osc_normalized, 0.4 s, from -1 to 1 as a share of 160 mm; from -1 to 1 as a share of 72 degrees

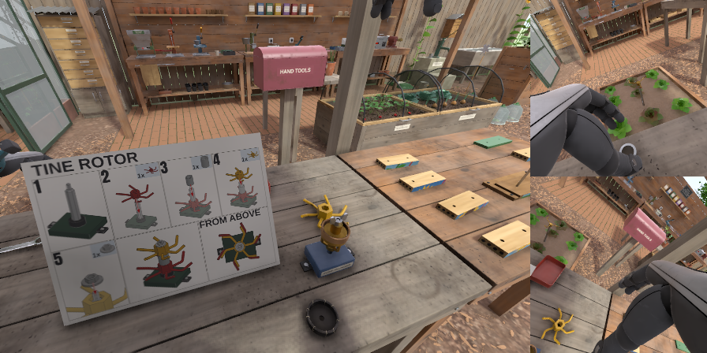R 529 -204 477, 0 0 -100, 100 0 0, 96, tips 15 -12 123, 21 106 124, 4 106 125. L 677 494 112, 17 -36 -92, -92 -39 -2, 52, tips 15 -13 124, 21 -80 126, 4 -80 125. Base. Head -4 35. Camera 180 -5 460, 82 -5 -57, -6 -100 0

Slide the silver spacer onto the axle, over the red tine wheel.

[0.000, 0.000, 0.000, 0.000, 0.000, 0.000, -1.00, 0.000, 0.000, 0.000, 0.000, 0.000, 0.000, 0.000, 0.000, 0.000, -0.007, -0.017, -0.064, 0.237, 0.114, 0.007, -0.08, 0.000, 0.000, 0.000, 0.000, 0.000, 0.000, 0.000, 0.000, 0.000, 0.000, 0.000, 0.000, 0.000, 0.000]
